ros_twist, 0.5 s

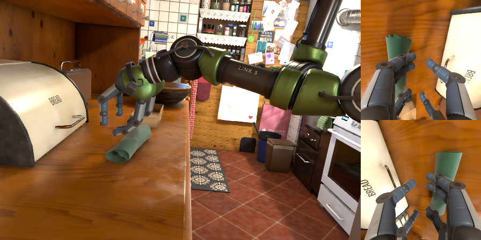R 639 -89 78, 45 -2 -89, -89 3 -45, 20, tips 0 -19 145, 12 19 147, -12 19 147. L 649 16 77, 45 -1 -89, 89 -3 45, 20, tips 0 19 146, 12 -18 146, -12 -19 146. Base. Camera 487 637 253, 1 -97 -23, -100 -3 9

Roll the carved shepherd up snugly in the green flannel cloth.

right_twist: {linear: {x: -0.006, y: 0.000, z: -0.001}, angular: {x: 0.01, y: 0.01, z: -0.01}}
right_gripper: {position: 0.020}
right_thumb: {thumb_x: 0.000, thumb_y: 0.000, thumb_z: 0.000}
right_index: {index_x: 0.000, index_y: 0.000, index_z: 0.000}
right_middle: {middle_x: 0.000, middle_y: 0.000, middle_z: 0.000}
left_twist: {linear: {x: -0.005, y: 0.000, z: -0.002}, angular: {x: 0.00, y: 0.00, z: -0.02}}
left_gripper: {position: 0.021}
left_thumb: {thumb_x: 0.000, thumb_y: 0.000, thumb_z: 0.000}
left_index: {index_x: 0.000, index_y: 0.000, index_z: 0.000}
left_middle: {middle_x: 0.000, middle_y: 0.002, middle_z: 0.000}
cmd_vel: {linear: {x: 0.000, y: 0.000}, angular: {z: 0.000}}
